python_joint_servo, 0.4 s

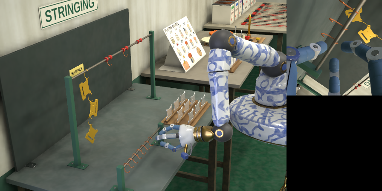R joints -56 59 20 112 69 -85 -18, 413 389 96, 96 0 -29, 29 1 96, 27, tips 0 -22 146, 18 10 146, -18 11 147. Torso joints 510. Base. Camera -136 1674 855, 40 -83 -38, -91 -42 -4
arm.servo_j([-0.984, 1.024, 0.351, 1.949, 1.196, -1.477, -0.308])
arm.gripper.move(0.027)
arm.move_thumb(0.000, -0.022, 0.146)
arm.move_index(0.018, 0.010, 0.146)
arm.move_middle(-0.018, 0.011, 0.147)
torso.move(0.510)
base.move(0.000, 0.000, 0.000)

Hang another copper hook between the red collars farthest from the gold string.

arm.servo_j([-0.993, 1.116, 0.331, 1.849, 1.178, -1.457, -0.312])
arm.gripper.move(0.026)
arm.move_middle(-0.019, 0.011, 0.147)
